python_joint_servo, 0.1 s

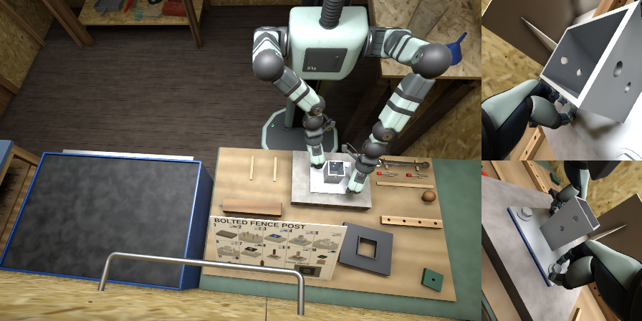R joints 126 1 48 117 41 21 3, 456 5 93, -1 -1 -100, 96 29 -1, 8, tips 12 25 104, 13 56 105, 5 36 57, -8 34 51. L joints 131 7 16 106 7 9 -17, 551 126 93, -1 0 -100, -96 27 1, 9, tips 13 -24 105, 13 -55 105, 5 -37 58, -8 -34 52. Torso joints 709. Base. Camera 889 -161 1136, -38 -12 -92, -10 99 -9
right.servo_j([2.197, 0.011, 0.830, 2.042, 0.714, 0.360, 0.049])
right.gripper.move(0.008)
right.move_thumb(0.012, 0.025, 0.104)
right.move_index(0.013, 0.056, 0.105)
right.move_middle(0.005, 0.036, 0.057)
right.move_ring(-0.008, 0.034, 0.051)
left.servo_j([2.287, 0.126, 0.282, 1.852, 0.129, 0.163, -0.295])
left.gripper.move(0.009)
left.move_thumb(0.013, -0.024, 0.105)
left.move_index(0.013, -0.055, 0.105)
left.move_middle(0.005, -0.037, 0.058)
left.move_ring(-0.008, -0.034, 0.052)
torso.move(0.709)
base.move(0.000, 0.000, 0.000)

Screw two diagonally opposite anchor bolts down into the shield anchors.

right.servo_j([2.190, 0.162, 0.736, 2.044, 0.381, 0.300, -0.509])
right.gripper.move(0.000)
right.move_thumb(0.013, 0.035, 0.102)
right.move_index(0.014, 0.047, 0.103)
right.move_middle(0.005, 0.037, 0.060)
right.move_ring(-0.008, 0.034, 0.054)
left.servo_j([2.282, 0.022, 0.388, 1.853, 0.452, 0.185, 0.167])
left.gripper.move(0.000)
left.move_thumb(0.014, -0.040, 0.100)
left.move_index(0.015, -0.042, 0.101)
left.move_middle(0.005, -0.037, 0.059)
left.move_ring(-0.008, -0.035, 0.052)
torso.move(0.707)
